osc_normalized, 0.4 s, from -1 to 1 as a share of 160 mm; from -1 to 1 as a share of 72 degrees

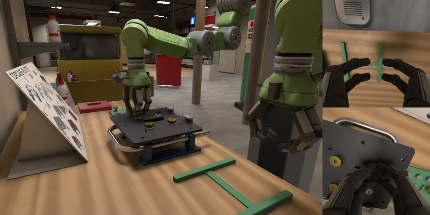R 583 -100 93, 0 0 -100, 31 -95 0, 0, tips 19 -5 146, 18 7 146, -18 6 147, -18 -5 146. L 433 311 113, 0 0 -100, -1 100 0, 24, tips 18 20 131, 18 -20 131, -18 -20 131, -18 20 130. Base. Camera 818 536 302, -44 -85 -28, -89 46 0

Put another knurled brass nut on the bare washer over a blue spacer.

[0.002, -0.001, -0.036, -0.001, 0.001, -0.322, 1.00, 0.002, 0.029, -0.018, 0.000, -0.042, -0.023, 0.000, -0.036, -0.028, 0.000, 0.040, -0.029, 0.000, 0.000, 0.000, 0.000, 0.000, 0.000, 0.62, 0.000, 0.000, 0.000, 0.000, 0.000, 0.000, 0.000, 0.000, 0.000, 0.000, 0.000, 0.000, 0.000, 0.000, 0.000]
